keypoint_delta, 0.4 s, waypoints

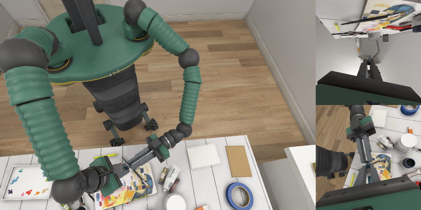R -107 671 53, 33 92 22, 56 0 -83, 15. L -77 682 74, -83 -1 -56, 53 -31 -79, 14. Base. Camera 1590, 3 89 45, 100 -3 0

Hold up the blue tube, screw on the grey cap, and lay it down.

R500500499503500496498500504 L501500500507495488491504512 B500500500
